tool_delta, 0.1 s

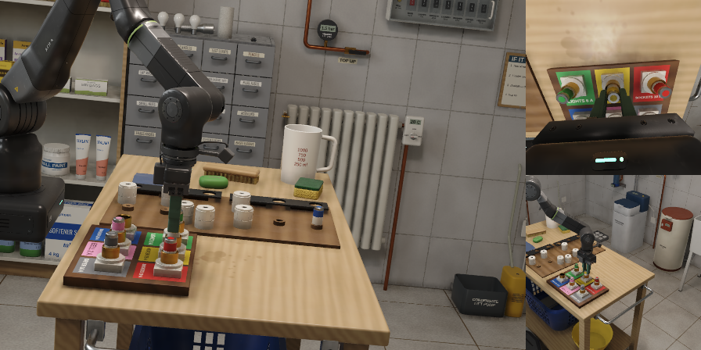R -116 511 1591, 0 100 0, 5 0 -100, 22. Base. Camera 1447, 3 24 97, 99 -10 0

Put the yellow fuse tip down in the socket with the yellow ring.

R500500505500500500478
